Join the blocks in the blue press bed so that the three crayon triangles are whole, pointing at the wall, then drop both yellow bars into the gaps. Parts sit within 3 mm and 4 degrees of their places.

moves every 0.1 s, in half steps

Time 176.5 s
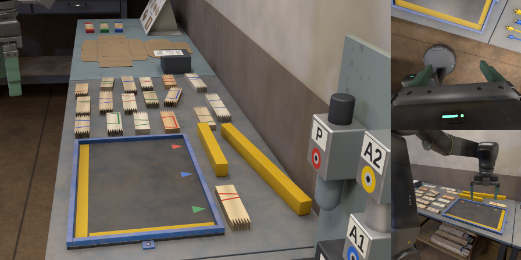C524 R415582475500600500550500414110e330494498

R497498501
B503502498
B510507492
R500500504 B520513483
B531520475
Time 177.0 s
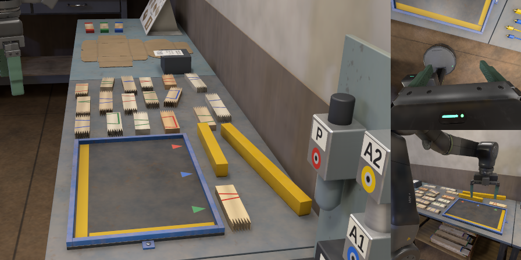C524 R417582477500600500547500412110e332494502

B540525468
B546530462
B551532458
B554534456
B556534455
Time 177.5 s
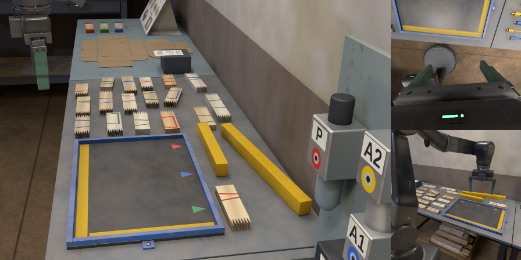C524 R428582485500600500535500406110e348494522

B554534456
B551532458
B546529462
B539524468
B530519475
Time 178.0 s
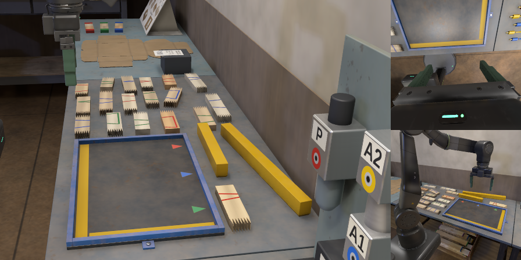C524 R442582493500600500520500402110e367494540

B521514483
B511507491
hold
hold
hold
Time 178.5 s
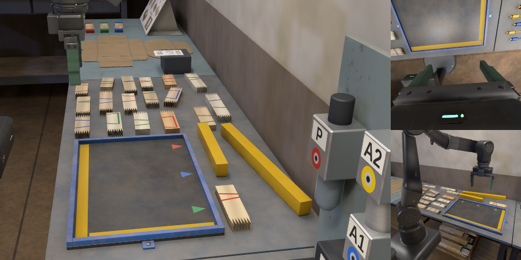C524 R444582493500600500518500402110e372494543

hold
hold
hold
hold
R500504520500496500460
R502510545500490500460
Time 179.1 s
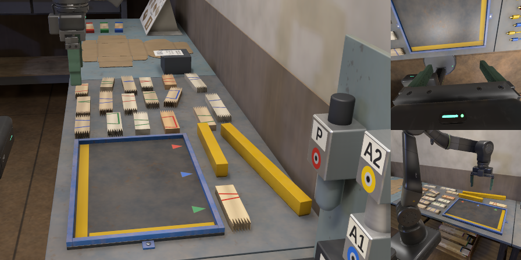C524 R444582494500600500519500402110e372494544

R505518574500484500460
R507526597500478500460
R508530613500474500472
R508530621500472498500
R508532623500472498500
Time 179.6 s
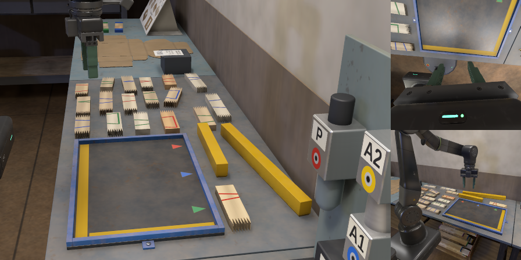C524 R446589517500600500536500407054e367493550

R510534624500472500500
R510534624502472500500
R510532624502472500500
R510532624502472500500
R510534624502472498500
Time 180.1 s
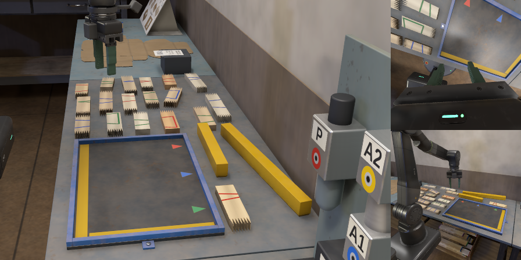C524 R449598553500600499561500421054e369493557

R510534624502472498500
R510532624500472500500
R510534624500472500500
R510534622502472500500
R510532622502472500500
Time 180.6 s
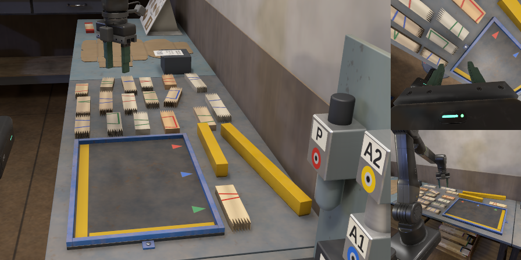C524 R451608586500600499580500440054e378496568

R512534624502472498500
R512534624502472498500
R510532622502472500500
R510532622502472500500
R512534622502472500500
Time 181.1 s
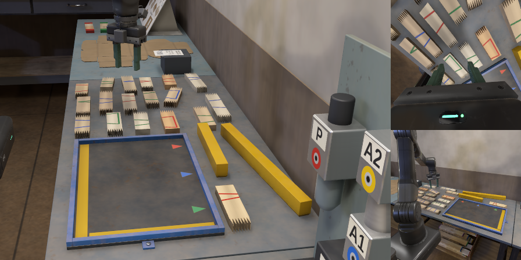C524 R454617619500600499593500462054e387503585

R512534622502472500500
R510534622502472500500
R510532622502472498500
R510532622502472498500
R510532622500472500500
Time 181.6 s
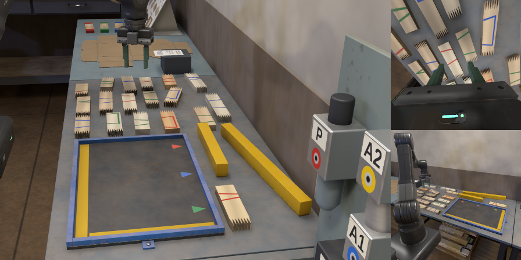C524 R456626653500600500599500488054e395516606

R510534622500472500500
R510532620502472498500
R509534616502472498500
R508542601502476500500
R507554583502480500500
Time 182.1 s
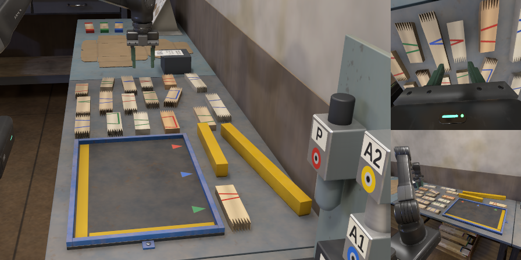C524 R459636684500600499599500513054e399537626

R503552547
R501542516502496498500
R500522502
hold
R500498498500500500500
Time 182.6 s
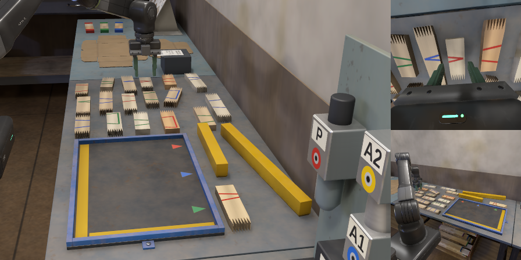C524 R460646691500600500598500518054e401545632

hold
hold
hold
hold
R497496495
hold
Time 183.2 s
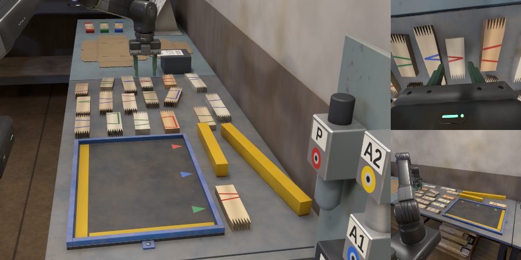C524 R460646691500600500598500518054e401545632

hold
hold
R500518498
R503538496
R501544496
R499534496500500500460
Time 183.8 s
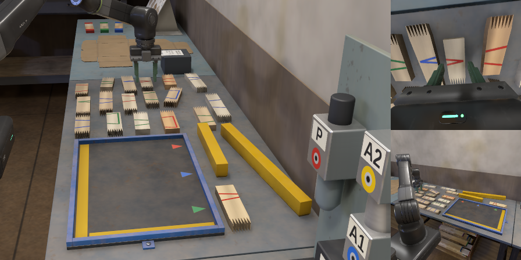C524 R460651691500600500598500518054e402549633

R498520498500500500460
R498508498500500500460
R498500498502500500460
R498500498502500500490
R498500498500500500490
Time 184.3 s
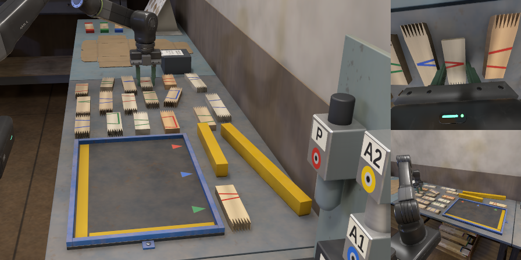C524 R460655691500600500598500518042e403550634

R498500498500500500490
hold
R498500498
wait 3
R498480498
R499454496
R500422490
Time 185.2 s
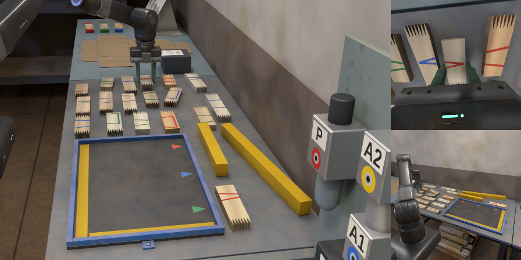C524 R460651691500600500598500518042e402548633

R505408474
R514430435
R521466396
R525488376
R525494374
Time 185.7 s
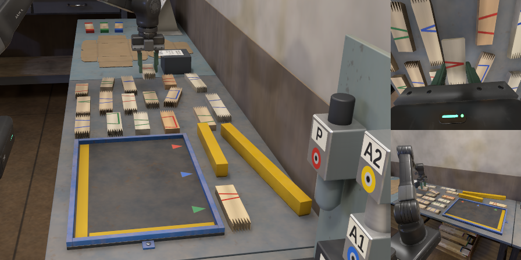C524 R465637671500600500598500518042e403532619

R525498374
R527498375
R527498375
R525498374
R525498374
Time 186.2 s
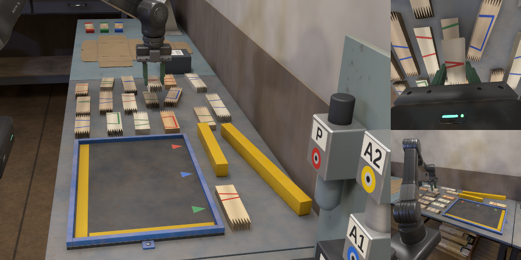C524 R472637638500600500598500518042e407522603

R527498375
R527498377
R525498376
R525496374
R527496375
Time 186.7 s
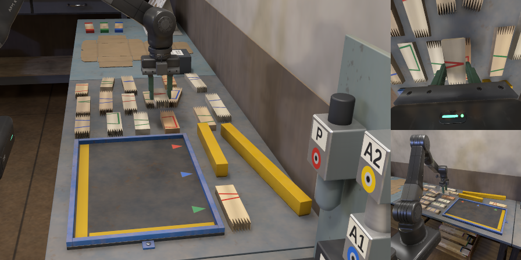C524 R480637605500600500598500518042e412517587

R527498375
R527498377
R525498376
R524500378
R523510386
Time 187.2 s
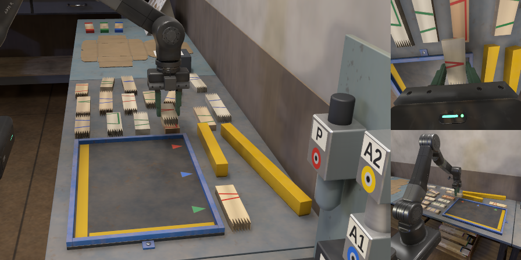C524 R487637571500600500598500518042e417517570

R520522402
R513532439
R505534472
R499522494
hold
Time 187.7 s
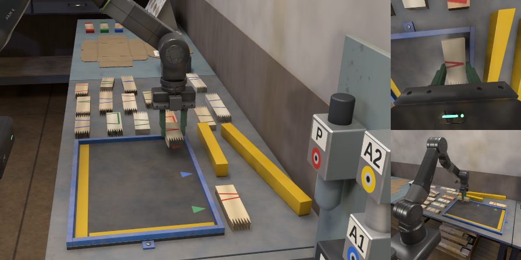C524 R491644557500600500598500518042e424521564

hold
hold
hold
R498500500
R498508500
R498520500
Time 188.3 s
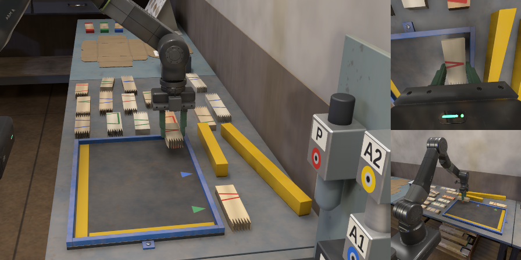C524 R490645557500600500598500518042e424522564

R500532502
R500540502
R497532506
R495516513
R495502515500500498510
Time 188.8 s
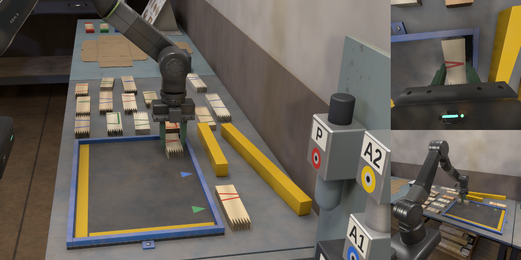C524 R490653558500600500598500518042e428526565

R496500509500500500506
hold
hold
hold
hold
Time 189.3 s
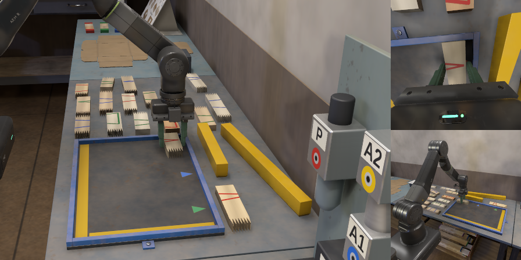C524 R490653559500600500598500518048e428526566

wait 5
R498500502
hold
hold
hold
R498478500
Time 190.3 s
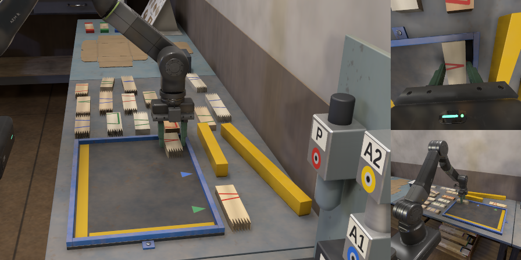C524 R490653560500600500598501518048e428526566

R498454502500500498509
R494428513
R486418532
R473440568
R463472603
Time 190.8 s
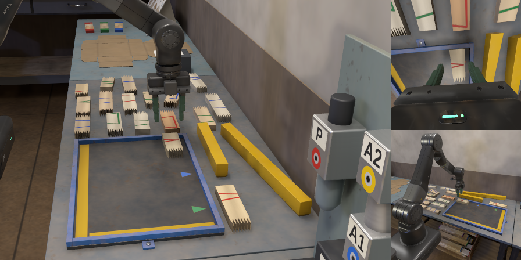C524 R486637570501600500598499518057e418517569

R458492618500498502500
R457496620
R456500618
R456500618
R456498616
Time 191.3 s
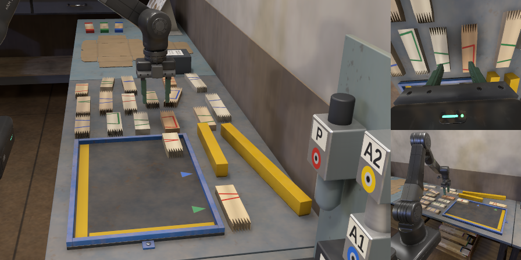C524 R475636602500600499598500519057e410515584

R456498616
R456500618502498500500
R456500618
R456500616
R456498616
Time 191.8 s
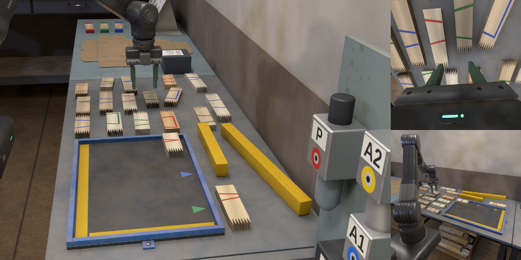C524 R463637634500600499598500520057e402517599

R456498616
R456498616502498500500
R458498616
R458498616
R456498616
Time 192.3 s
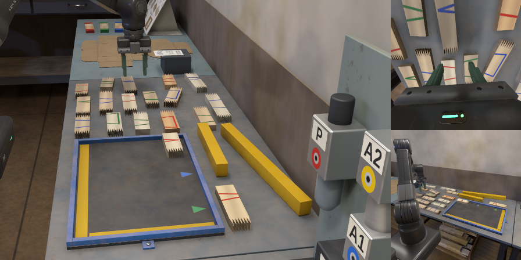C524 R452636666500600500598500521057e396523615

R457502612
R461514601500498500500
R468530584
R480538551
R492538519
